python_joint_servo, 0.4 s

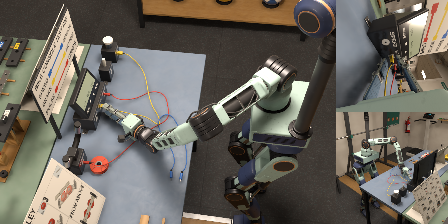R joints -53 81 -36 92 83 -48 -96, 701 57 45, 84 -53 -9, 11 -1 99, 32. Torso joints 395. Base. Camera 207 1069 1523, 13 -57 -81, -99 -17 -4
arm.servo_j([-0.931, 1.413, -0.627, 1.613, 1.446, -0.845, -1.671])
arm.gripper.move(0.032)
torso.move(0.395)
base.move(0.000, 0.000, 0.000)

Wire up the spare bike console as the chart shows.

arm.servo_j([-1.052, 1.209, -0.653, 1.877, 1.292, -0.751, -1.550])
